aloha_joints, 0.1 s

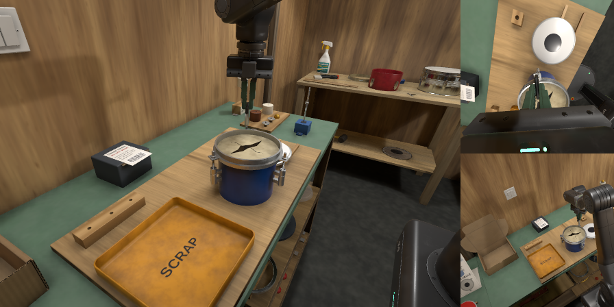R joints 10 38 74 0 67 -127, 585 -156 1024, 1 0 -100, -89 -45 -1, 7. Torso joints 482. Base. Camera 269 395 1230, 48 -72 -49, -82 -57 2
[0.170, 0.667, 1.291, 0.002, 1.177, -2.212, 0.06, 0.482, 0.000, 0.000, 0.000]

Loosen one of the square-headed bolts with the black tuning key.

[0.169, 0.668, 1.290, 0.000, 1.178, -1.765, 0.00, 0.482, 0.000, 0.000, 0.000]
